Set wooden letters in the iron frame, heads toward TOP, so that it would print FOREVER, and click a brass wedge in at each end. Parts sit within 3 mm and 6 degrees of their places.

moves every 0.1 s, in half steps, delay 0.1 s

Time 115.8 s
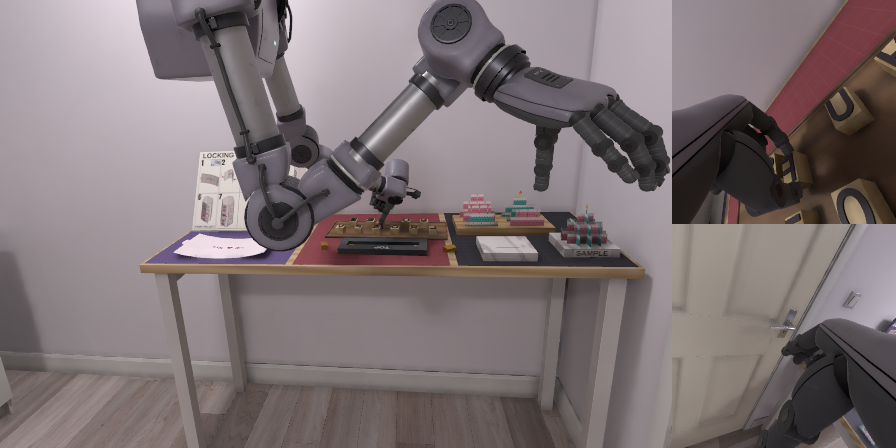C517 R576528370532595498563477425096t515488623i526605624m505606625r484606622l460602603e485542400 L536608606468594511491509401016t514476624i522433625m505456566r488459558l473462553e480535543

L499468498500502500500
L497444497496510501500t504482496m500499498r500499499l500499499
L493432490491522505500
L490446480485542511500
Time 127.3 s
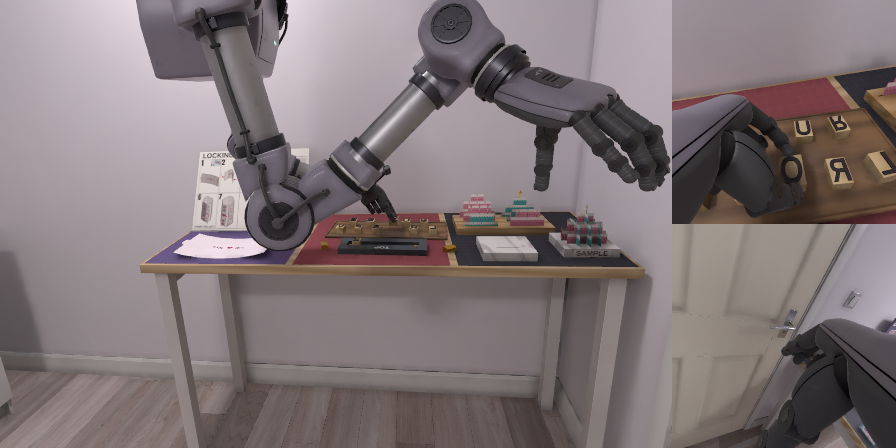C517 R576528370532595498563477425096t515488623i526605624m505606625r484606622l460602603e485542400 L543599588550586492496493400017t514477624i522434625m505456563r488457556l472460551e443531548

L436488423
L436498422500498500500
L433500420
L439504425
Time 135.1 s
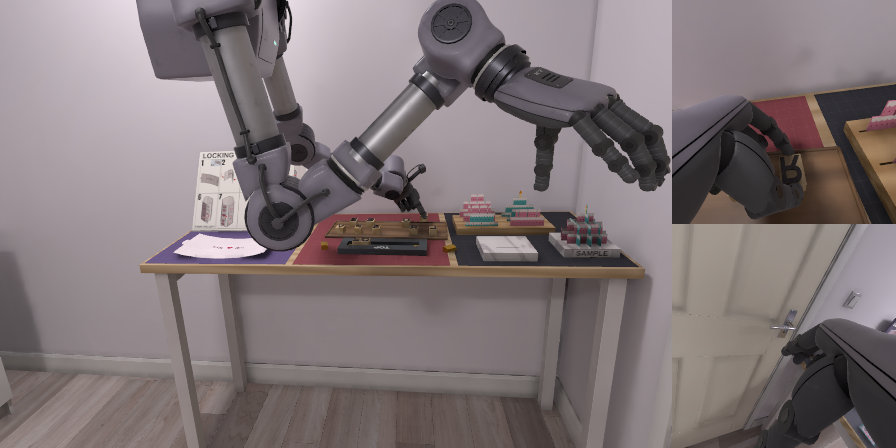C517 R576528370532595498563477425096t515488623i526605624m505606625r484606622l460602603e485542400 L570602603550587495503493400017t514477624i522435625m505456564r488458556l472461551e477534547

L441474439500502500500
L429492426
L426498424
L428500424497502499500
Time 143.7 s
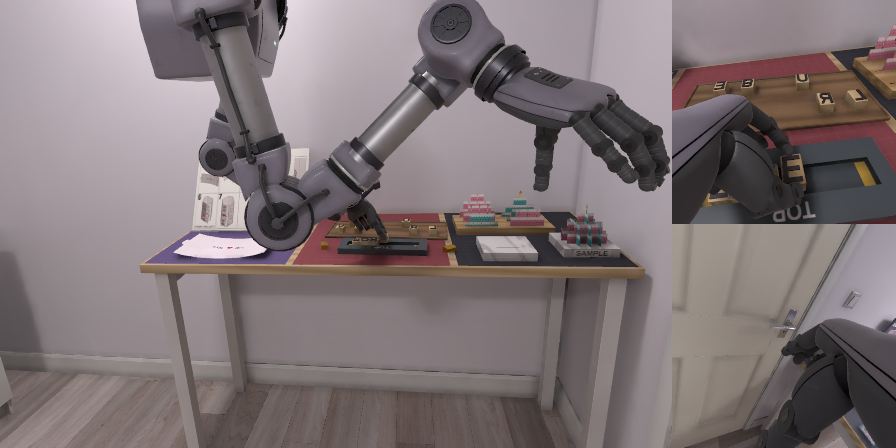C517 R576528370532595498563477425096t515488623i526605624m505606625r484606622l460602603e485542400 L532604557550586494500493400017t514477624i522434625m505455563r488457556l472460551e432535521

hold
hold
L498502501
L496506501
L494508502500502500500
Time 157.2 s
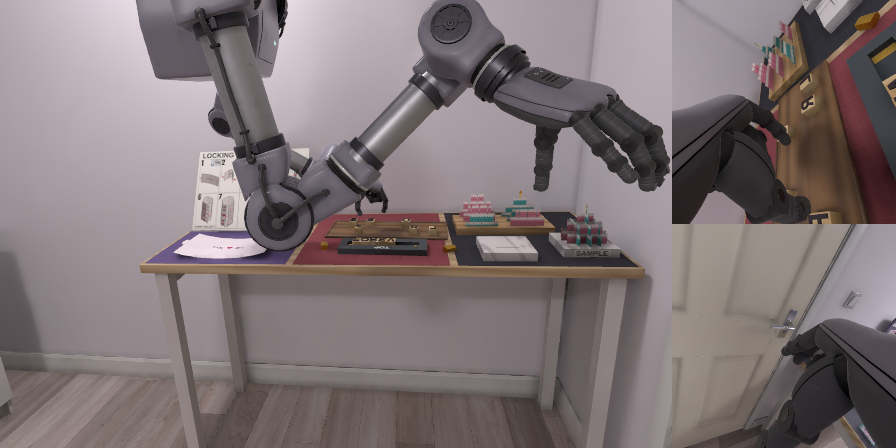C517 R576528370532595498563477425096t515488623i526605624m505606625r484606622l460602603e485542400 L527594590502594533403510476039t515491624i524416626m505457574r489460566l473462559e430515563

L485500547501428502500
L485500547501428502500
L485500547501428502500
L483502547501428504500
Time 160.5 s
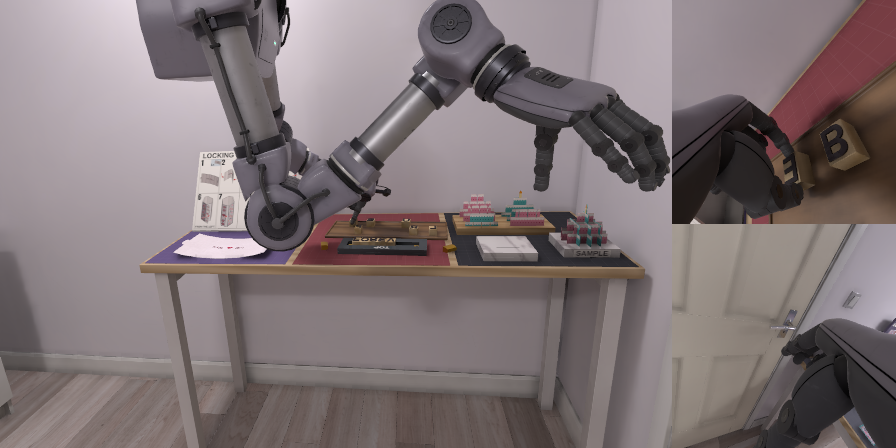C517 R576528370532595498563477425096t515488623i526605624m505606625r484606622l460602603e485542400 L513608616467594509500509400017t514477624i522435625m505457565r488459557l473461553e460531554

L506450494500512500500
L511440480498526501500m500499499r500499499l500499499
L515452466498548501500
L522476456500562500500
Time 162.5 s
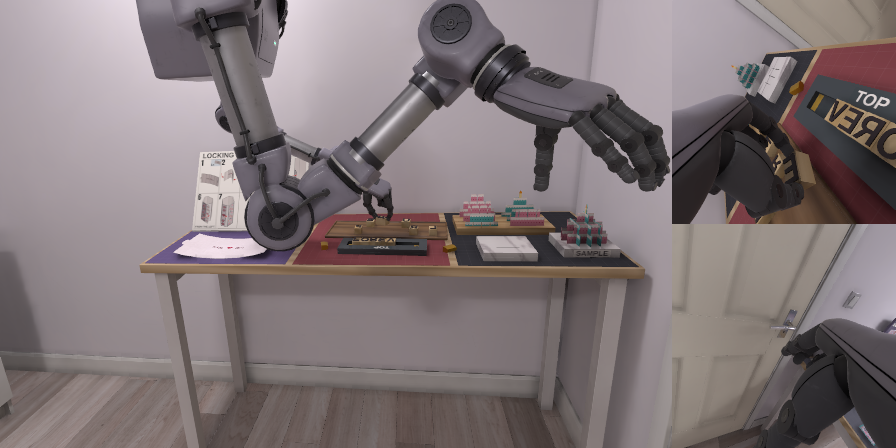C517 R576528370532595498563477425096t515488623i526605624m505606625r484606622l460602603e485542400 L536596575523594524413509549018t515477624i522434625m505455563r488457555l472460551e433513567

L525500459498566501500
L524500455498570501500
L527498452498572501500
L526498454499572503500
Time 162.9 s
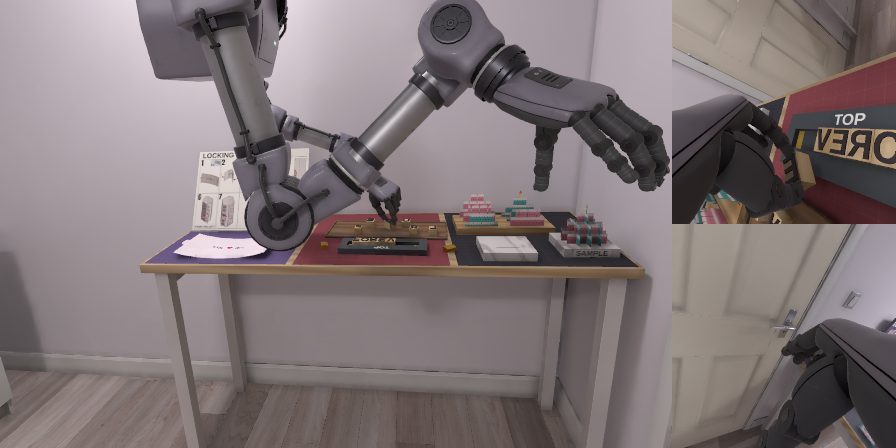C517 R576528370532595498563477425096t515488623i526605624m505606625r484606622l460602603e485542400 L541596565532594511445509583018t515477624i522434625m505455563r488457555l472460551e443511574

L526506456499572503500
L525520461499566503500
L521530466499554503500
L512534477499532503500
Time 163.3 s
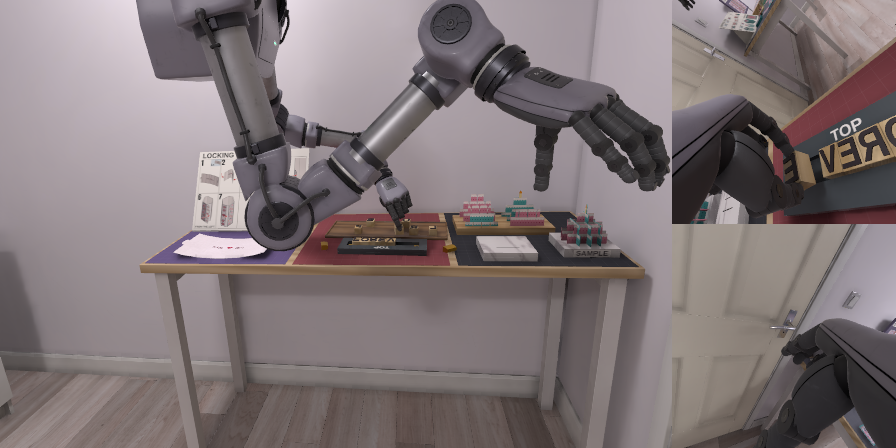C517 R576528370532595498562477425096t515488623i526605624m505606625r484606622l460602603e485542400 L546598556533594495490509599018t515477624i522434625m505455563r488457555l472460551e457520569

L503532491499514503500
L497520499501504502500
hold
hold
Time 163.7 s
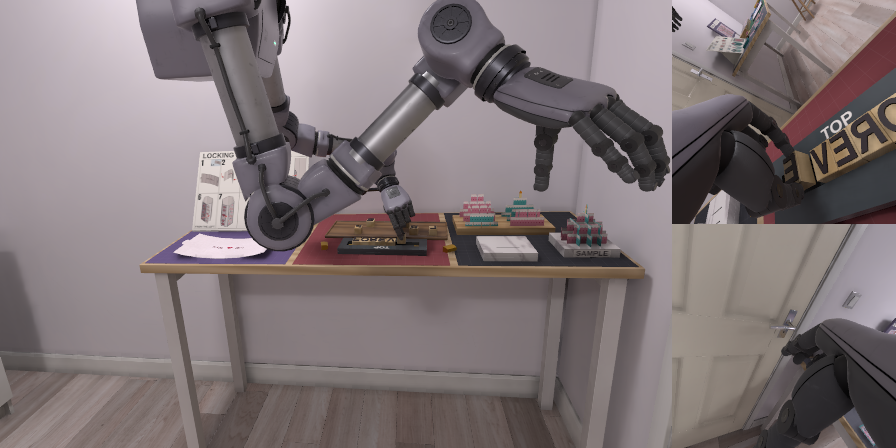C517 R576528370532595498563477425096t515488623i526605624m505606625r484606622l460602603e485542400 L547604554532594491501509600018t515477624i522434625m505455563r488457555l472460551e465526562

hold
L498504501501504502500
L498508501499506503500
L498510501
L496510501
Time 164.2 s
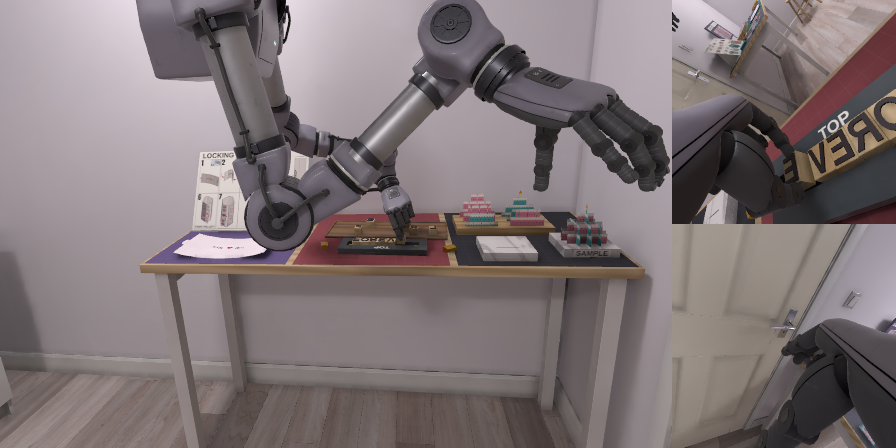C517 R576528370532595498563477425096t515488623i526605624m505606625r484606622l460602603e485542400 L546604554531595490503509600018t515477624i522434625m505455563r488457555l472460551e466527561

L496510501
L498510501
L500508500
L501508502
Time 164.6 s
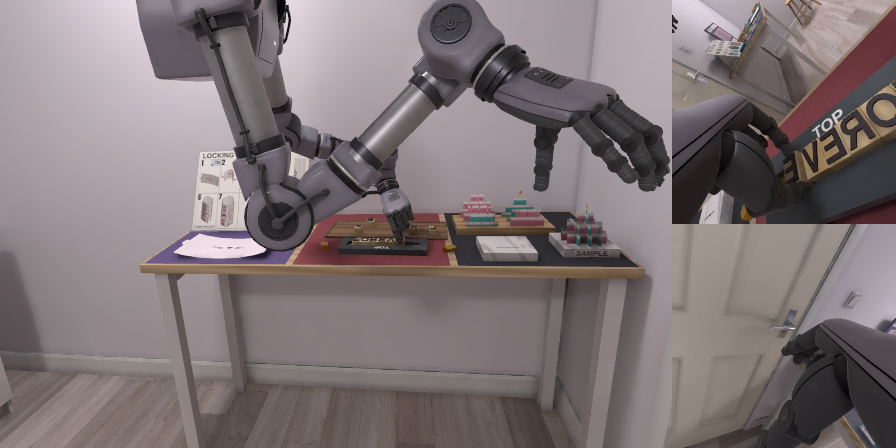C517 R576528370532595498563477425096t515488623i526605624m505606625r484606622l460602603e485542400 L546606554530595490503510599018t515477624i522434625m505455563r488457555l472460551e467527560

L501506502
L500504500
hold
hold
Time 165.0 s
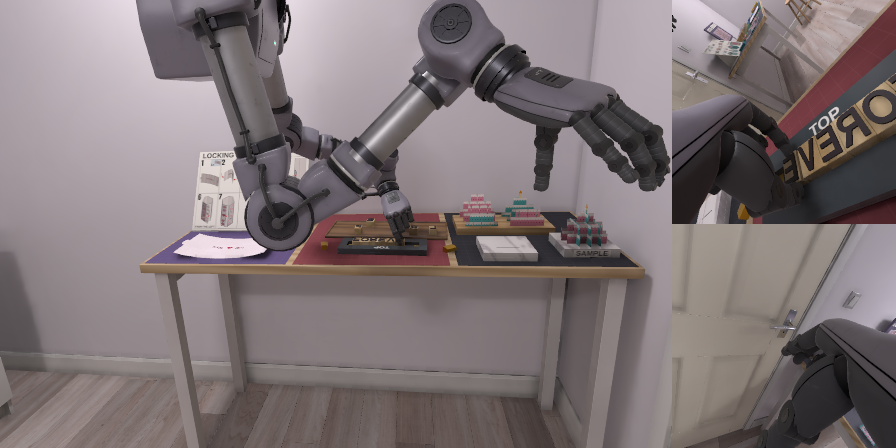C517 R576528370532595498563477425096t515488623i526605624m505606625r484606622l460602603e485542400 L546608554530595490503510599017t515477624i522434625m505455563r488457555l472460551e467528560

Lt502489498i499511497
L500502500499500498500t501497500i500503500
Lt500501500i500499500
hold
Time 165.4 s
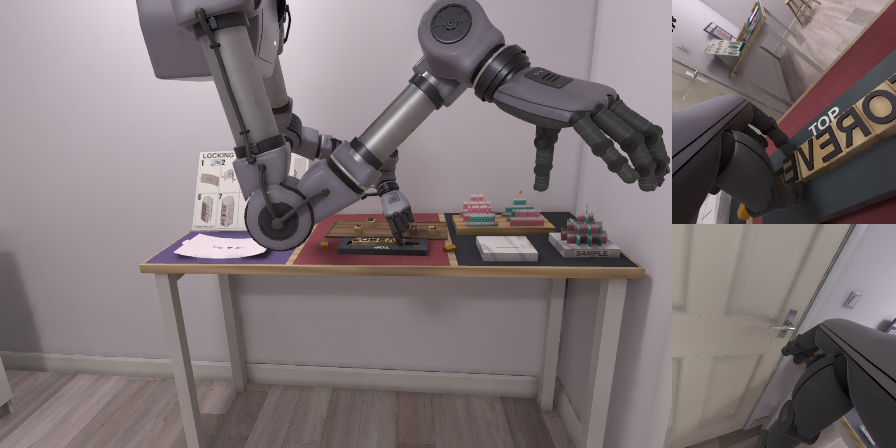C517 R576528370532595498563477425096t515488623i526605624m505606625r484606622l460602603e485542400 L546608554531595490503510599018t515477624i522433626m505455563r488457555l472460551e467528560

Lt500502500i500500499
hold
L500500500t500505500i500497500
L500496500501500502500t501510500i501491500m500501504r500501504l500501503
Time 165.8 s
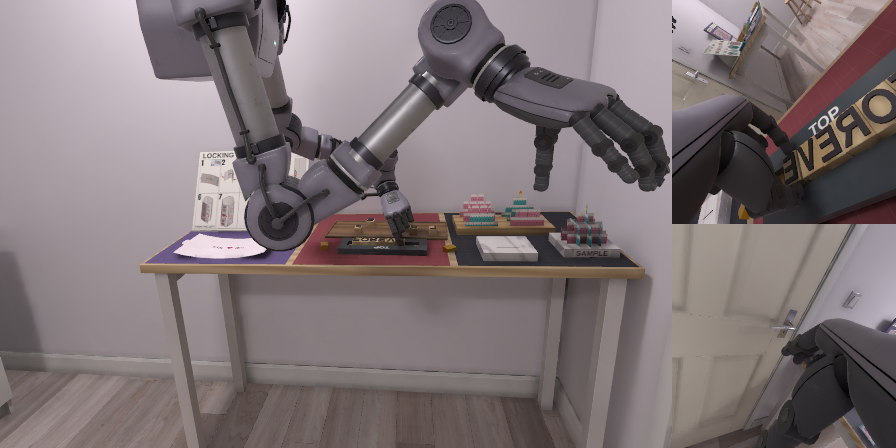C517 R576528370532595498563477425096t515488623i526605624m505606625r484606622l460602603e485542400 L546608554531594490503510599020t514478624i522431625m505455563r488457555l472460551e467528560

L500484500t501514500i501488500m500502507r500503506l500502505
L501468502501498502500t501512500i501489500m500502508r500503507l501502505
L502448506500488500500t500505500m500500506r500501506l500501505
L505436509500472500500t500500501m500500504
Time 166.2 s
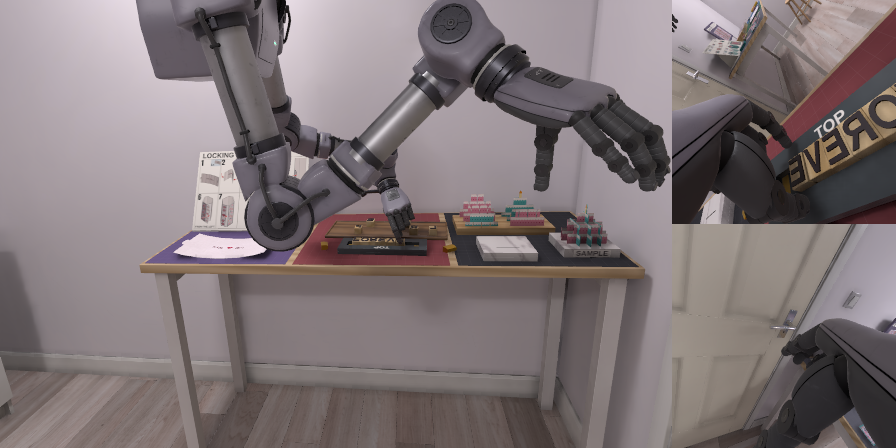C517 R576528370532595498563477425096t515488623i526605624m505606625r484606622l460602603e485542400 L546604554530595490502509600038t515491624i524419625m505457570r489460561l473462556e465526562

L509448514500452500500t500498500r500499503
L514472519499434498500l500500501
L517494522499426498500m500500501r500500501
L517500522499424498500
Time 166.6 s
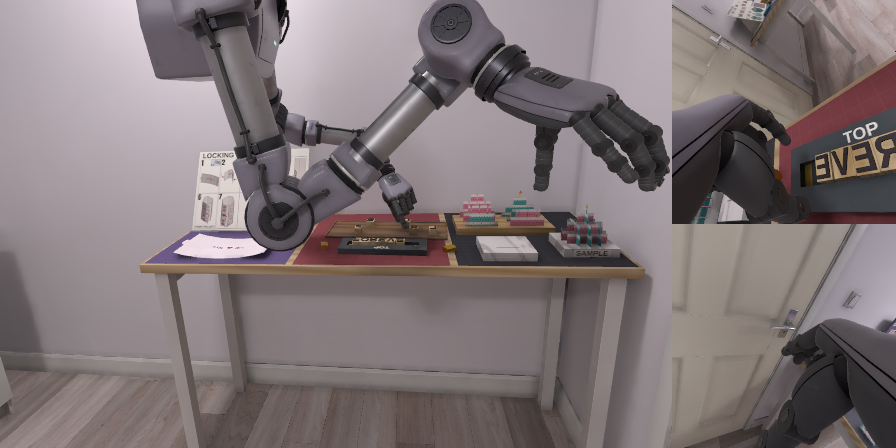C517 R576528370532595498563477425096t515488623i526605624m505606625r484606622l460602603e485542400 L548594557532595501472509595039t515491624i524417625m505457573r489460566l473462559e455519570

L517500522501424497500
L518500524501424497500
L520502523501424497500
L520502523501424497500
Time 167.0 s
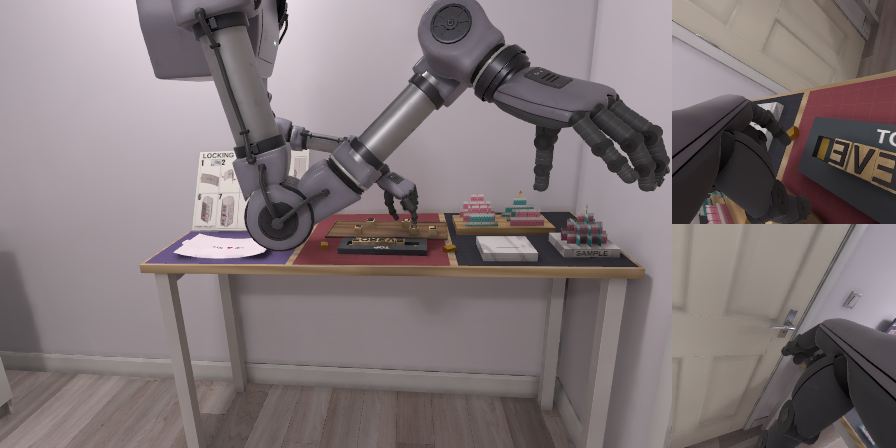C517 R576528370532595498563477425096t515488623i526605624m505606625r484606622l460602603e485542400 L551594563527595517427509567039t515490624i524417625m505457574r489460566l473463559e447522564

L520500523504424499500
L520502523504424499500
L520502525504424499500
L520502525503422501500
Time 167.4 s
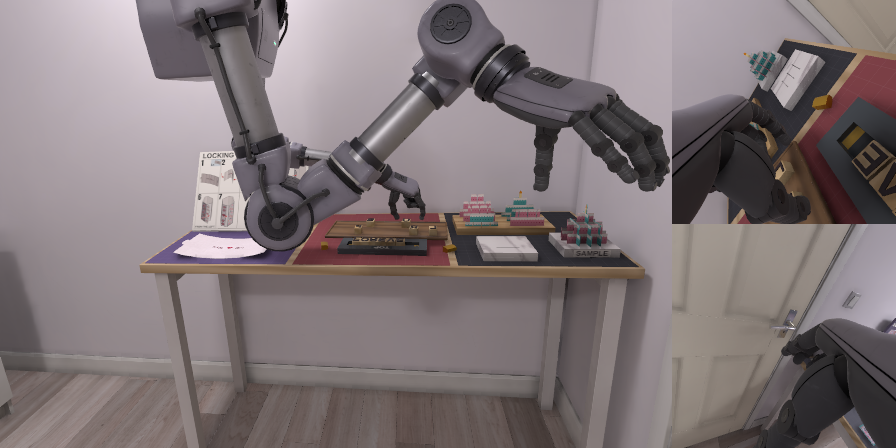C517 R576528370532595498563477425096t515488623i526605624m505606625r484606622l460602603e485542400 L555594568515595528403509521039t515490624i524417625m505457574r489460566l473463559e446532549

L521502527503422501500
L521502527503420501500
L518502526504422501500
L520500525503424501500
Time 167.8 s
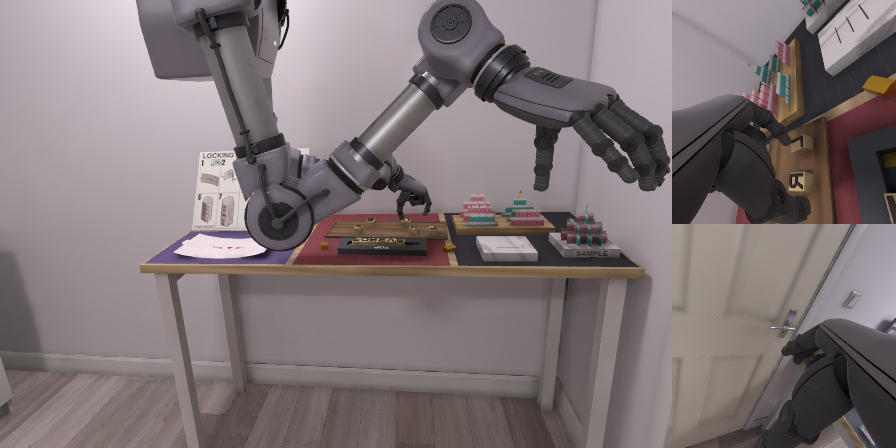C517 R576528370532595498563477425096t515488623i526605624m505606625r484606622l460602603e485542400 L558594574498595532406509468039t515490624i524417625m505457574r489460566l473463559e457539537

L520502525503424503500
L519502528503422503500
L519502528501424504500
L517502528501424502500
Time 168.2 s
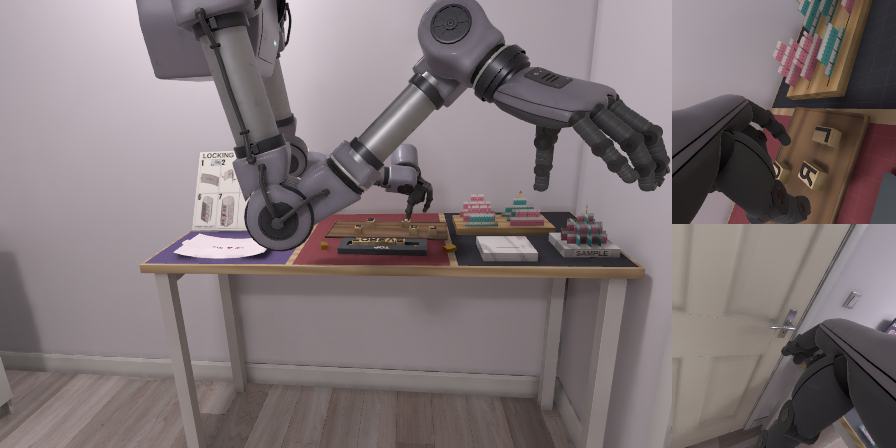C517 R576528370532595498562477425096t515488623i526605624m505606625r484606622l460602603e485542400 L561594579481594527435509424039t515490624i524417625m505457574r489460566l473463559e475540530

L515508527501428502500
L509518522501436504500
L501526516501456504500
L494528508501476502500
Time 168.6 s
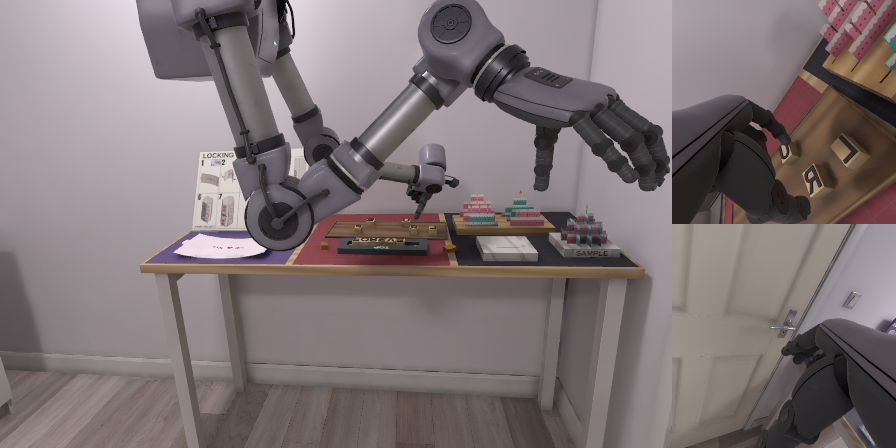C517 R576528370532595498563477425096t515488623i526605624m505606625r484606622l460602603e485542400 L564596584470594514480509402039t515490624i524417625m505457574r489460566l473463559e497535529

L490522503
hold
hold
hold
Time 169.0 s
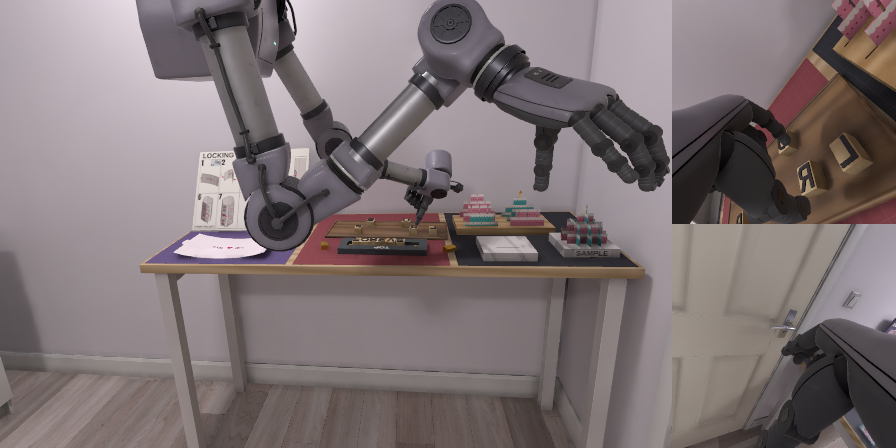C517 R576528370532595498563477425096t515488623i526605624m505606625r484606622l460602603e485542400 L563600585468594511491509401039t515490624i524417625m505457574r489460566l473463559e502533529

L496512501t500499500i500502500
L493524504t500495500i500505500
L490532503t499492500i499509500
L490530503t500490500i499510500
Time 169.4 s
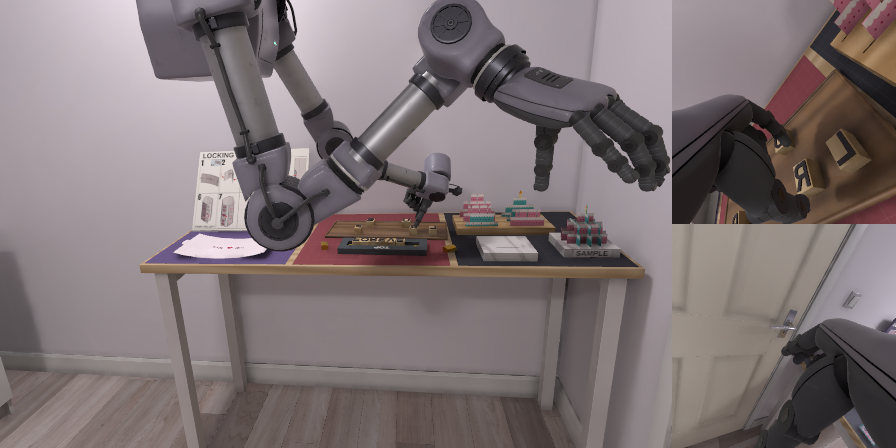C517 R576528370532595498563477425096t515488623i526605624m505606625r484606622l460602603e485542400 L562603586468594511491509401034t515488624i523420625m505457574r489460566l473463559e502533529

L492524502t500491500i499511500
L494518502t500492500i499505500
L496510501t500493500i500505500
L498506501t500502500i500501500
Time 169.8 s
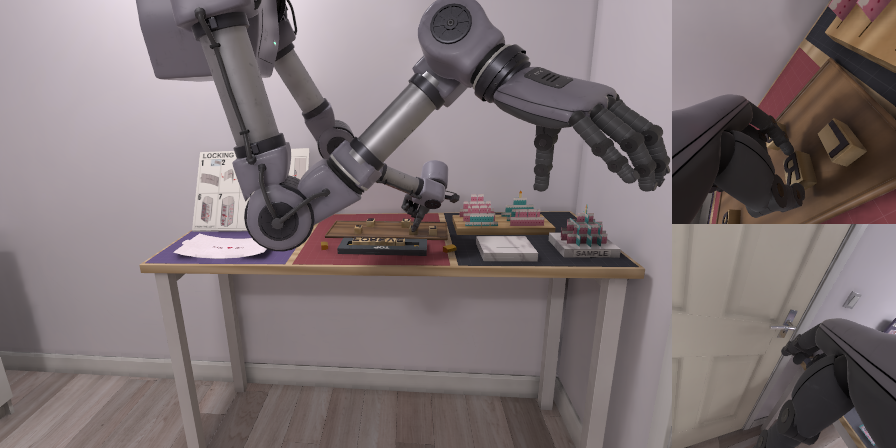C517 R576528370532595498563477425096t515488623i526605624m505606625r484606622l460602603e485542400 L560608586468594512491509401019t515477624i522431626m505457574r489460566l473463559e503533529

Lt501497499i500507498m500500499r500500499l500500499
Lt501490497i499513496m500500497r500500497l500500498
Lt502484496i499516495l500500497
Li499514496m500500497r500500497
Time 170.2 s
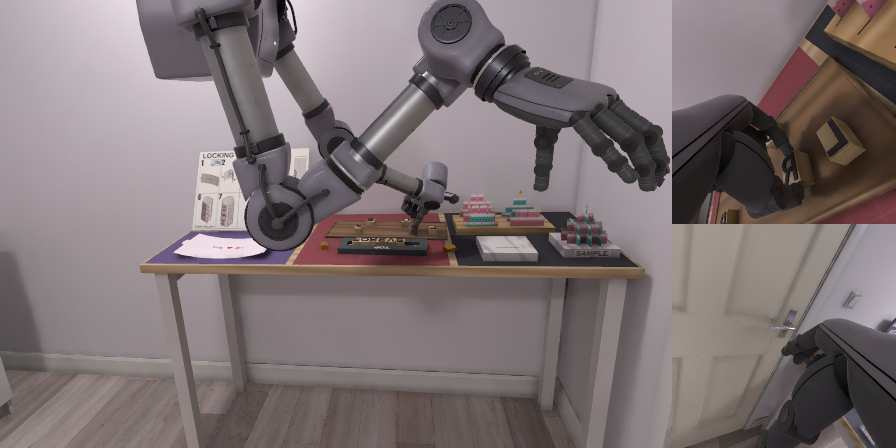C517 R576528370532595498563477425096t515488623i526605624m505606625r484606622l460602603e485542400 L560609586468594511491509401017t515477624i522433625m505457572r489460564l473462558e503532529

Lt502484497i499515496m500500497r500500497l500500498
Lm500500497r500500497l500500498
Lm500500497r500500497l500500498
Lm500500497r500499497l500500498
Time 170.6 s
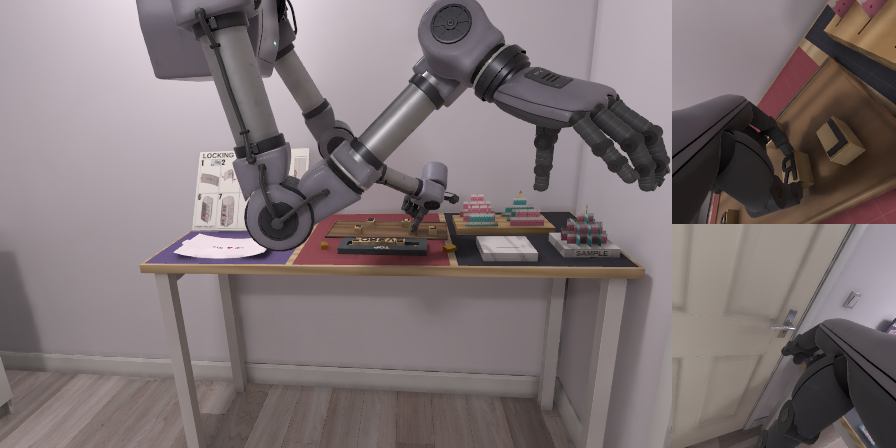C517 R576528370532595498563477425096t515488623i526605624m505606625r484606622l460602603e485542400 L560609586468594511491509401016t514476624i522433625m505457569r489460560l473462555e503532529

L500496500
L500484500i499516495m500500497r500499498l500499498
L500468500500502500500
L498450494500516500500
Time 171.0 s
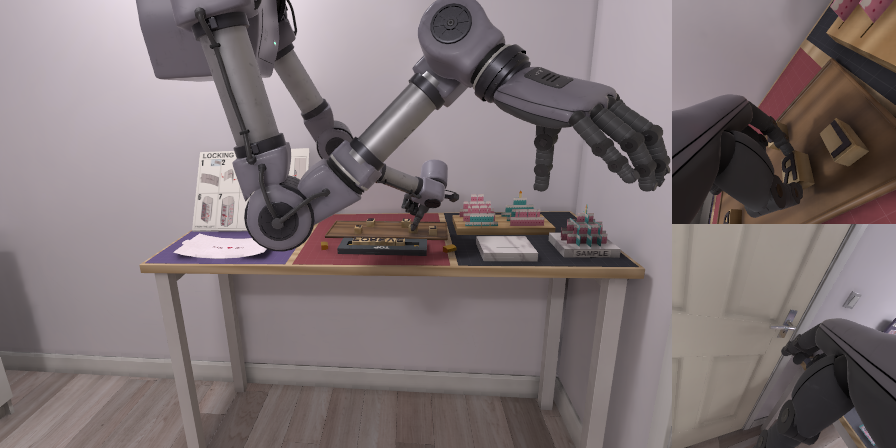C517 R576528370532595498563477425096t515488623i526605624m505606625r484606622l460602603e485542400 L560606586468594511490509401016t514476624i522434625m505457565r488459557l473462553e502533529

L496438487500532500500t504484496m500499498r500499499l500499499
L491454478501552502500
L492478473500566500500
L491494469500574500500m500499500r500499499l500499499
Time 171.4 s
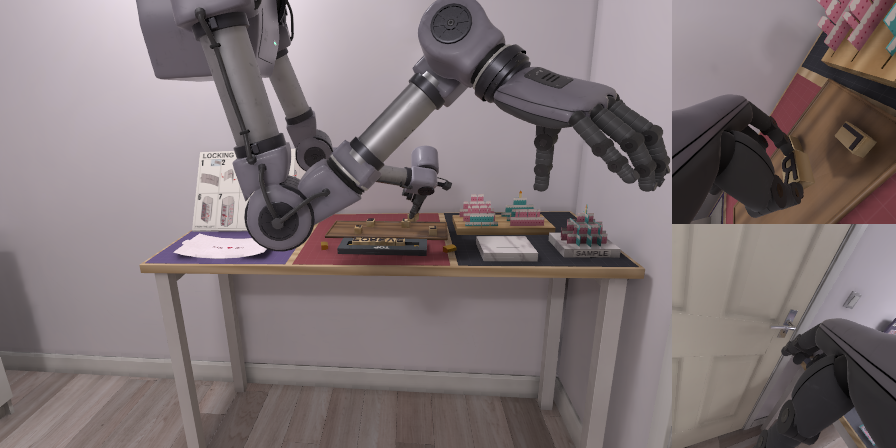C517 R576528370532595498563477425096t515488623i526605624m505606625r484606622l460602603e485542400 L560596584472594520464509407017t514476624i522434625m505456563r488458556l472461552e489538530

L491498469500576500500
L492500469500576500500
L492502469499576498500
L491502469497576499500
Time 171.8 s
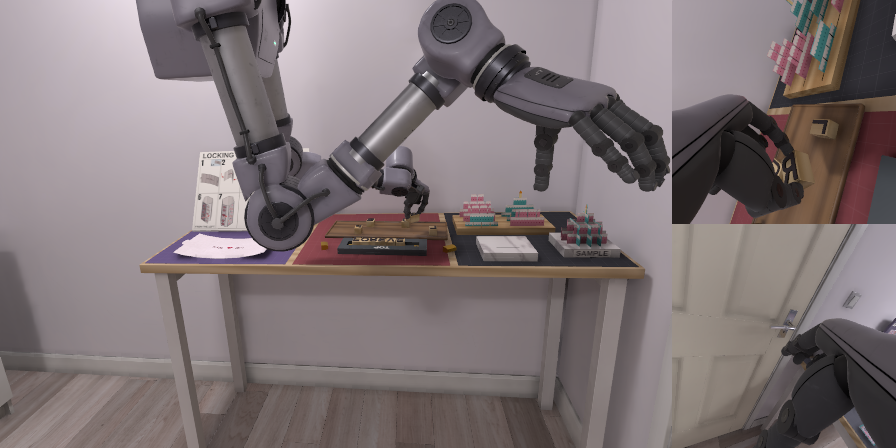C517 R576528370532595498563477425096t515488623i526605624m505606625r484606622l460602603e485542400 L558596578485594531422509438017t515476624i522434625m505455563r488457556l472460551e469541531

L489502472497576499500
L491502471497576499500
L491502471499576498500
L492500473499576498500
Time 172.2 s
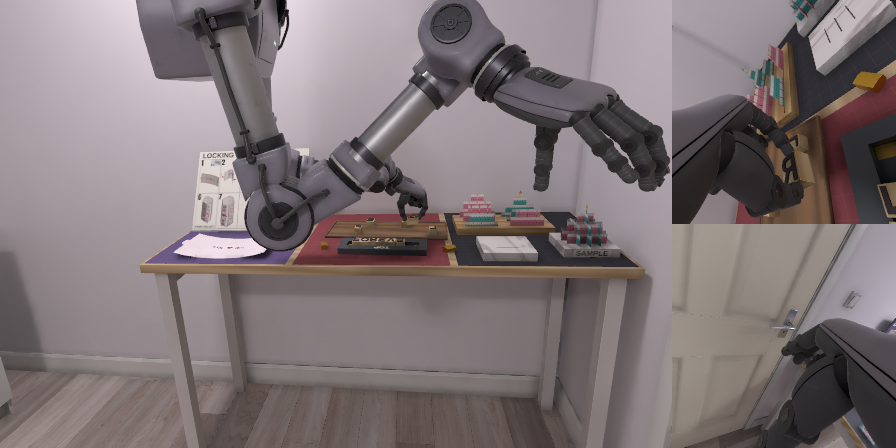C517 R576528370532595498563477425096t515488623i526605624m505606625r484606622l460602603e485542400 L557596572503594534401509486017t515476624i522434625m505455563r488457556l472460551e454538537

L490500474497576499500
L490500476498574501500
L490502476498574501500
L492502475498576501500
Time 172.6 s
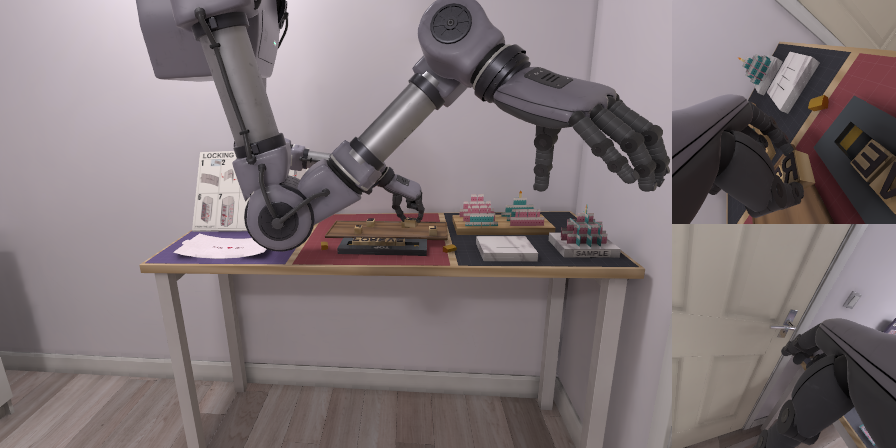C517 R576528370532595498563477425096t515488623i526605624m505606625r484606622l460602603e485542400 L556596566520594528408509538017t515476624i522434625m505455563r488457556l472460551e448532549

L492500475496578501500
L492500475496576501500
L492500475496574501500
L494500475496576501500
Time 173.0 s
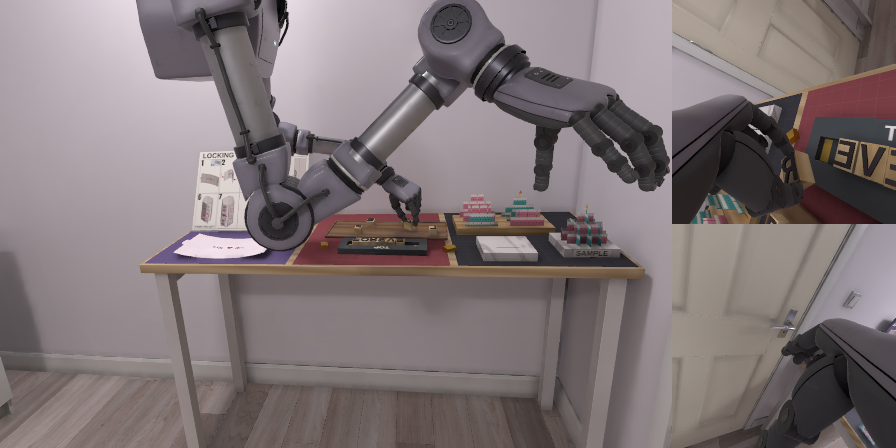C517 R576528370532595498563477425096t515488623i526605624m505606625r484606622l460602603e485542400 L554596560531594513440508580017t515476624i522434625m505455563r488457556l472460551e451524562

L494500475498576501500
L495512478498570501500
L494526481499560503500
L498534486499540503500
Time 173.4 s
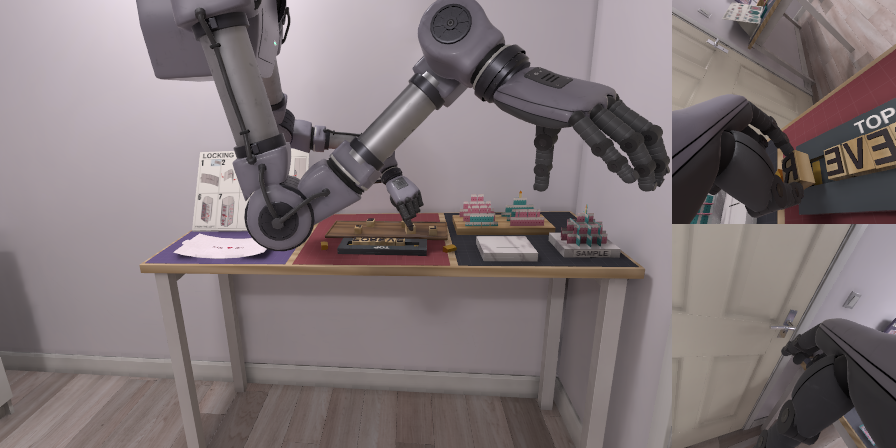C517 R576528370532595498563477425096t515488623i526605624m505606625r484606622l460602603e485542400 L553598554533594496487509599017t515476624i522434625m505455563r488457556l472460551e462524564

L500534494499520503500
L499526498
hold
hold
